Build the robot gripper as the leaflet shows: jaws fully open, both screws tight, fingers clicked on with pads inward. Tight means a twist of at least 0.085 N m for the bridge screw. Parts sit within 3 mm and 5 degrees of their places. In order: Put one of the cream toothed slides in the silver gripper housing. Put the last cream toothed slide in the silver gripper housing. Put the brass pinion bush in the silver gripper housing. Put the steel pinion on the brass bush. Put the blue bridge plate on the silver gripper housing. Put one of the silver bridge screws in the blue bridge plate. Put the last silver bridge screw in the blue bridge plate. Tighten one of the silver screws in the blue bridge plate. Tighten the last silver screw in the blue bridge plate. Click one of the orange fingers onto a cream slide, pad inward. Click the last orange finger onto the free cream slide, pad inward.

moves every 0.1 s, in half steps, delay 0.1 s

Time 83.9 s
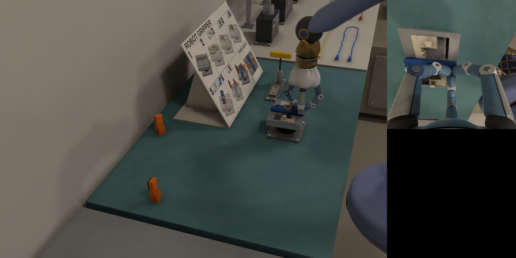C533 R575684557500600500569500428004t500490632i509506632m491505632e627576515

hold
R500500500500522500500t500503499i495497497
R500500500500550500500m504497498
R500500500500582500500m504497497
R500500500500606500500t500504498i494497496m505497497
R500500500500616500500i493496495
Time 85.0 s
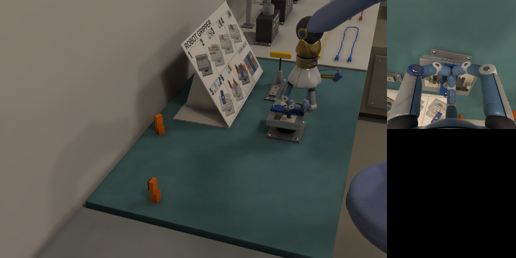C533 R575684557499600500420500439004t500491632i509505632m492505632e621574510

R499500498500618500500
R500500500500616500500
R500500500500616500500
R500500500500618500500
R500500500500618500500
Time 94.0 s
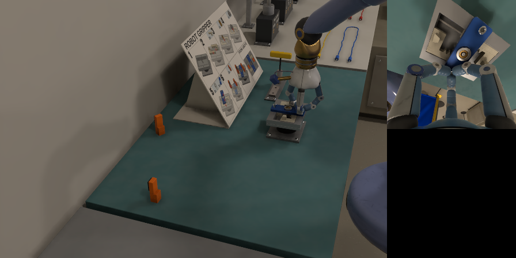C533 R574684557501600500556500583004t500490632i509505632m491505632e613575504

R500500500500610500500
R500500500500610500500
R500500500502610499500
R500500500503610501500t500504498i495497497m505496497e494500494
R500500500503610501500
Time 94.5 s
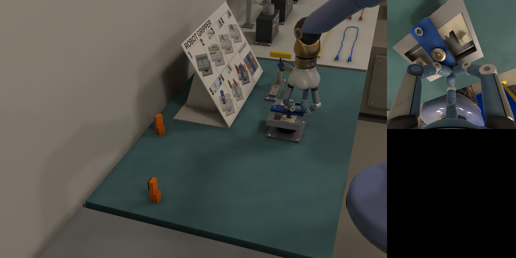C533 R574684557500600499600500493004t500490631i509505632m491505632e610575502

R501500502500608500500t500504497i494496496m506496496
R500500500500610500500
R501500502502604499500t500505496i493496494m507495495
R500500500502562499500
R500498500500522500500
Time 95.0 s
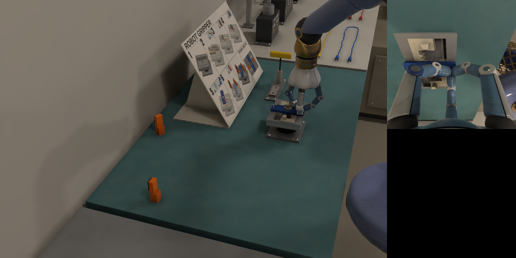C533 R574685557500600500557500418003t500490631i509504632m491504632e607575499

hold
hold
hold
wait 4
R501498502500494500500t500503498i496498497m503498498
R501498502500486500500t500501500i499500500m501500500
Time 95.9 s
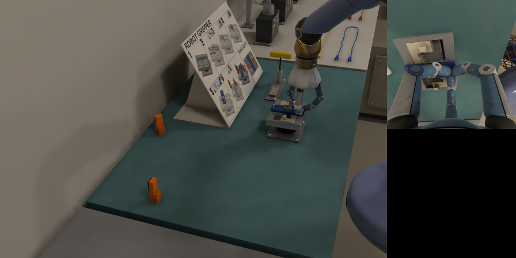C533 R574684557500600499556499417003t500490631i509504632m491504632e607575499

R501498502500466500500t500499500i501500500m499500500
R500498500500444500500t500498500i502501500m499501500
R500500500500416500500t500497499i503501499m499501499
R502500499498394501500t500497500i503501500m498502500
R502500499498386501500t500498500m498502500
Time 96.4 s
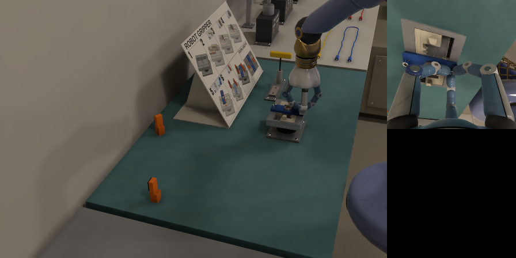C533 R574684557500600500591500458009t500488631i511506632m489505632e609575501

R500500500498384501500
R500500500498382501500t500499500
R500500500499384503500i500501500
R500500500499386503500t500499501i500501501
R500500500500384500500
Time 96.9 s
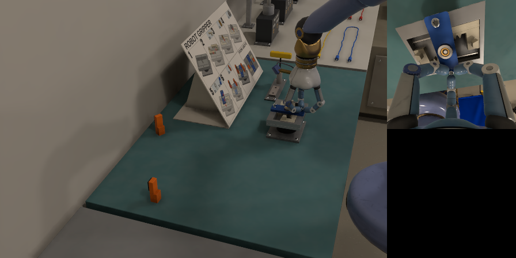C533 R574684557499600499579501561013t500486632i513507632m487507632e612575503

R500500500500382500500
R500500500498384501500m500501500
R500500500498384501500
R500500500498384501500
R500500500498384501500i501500500
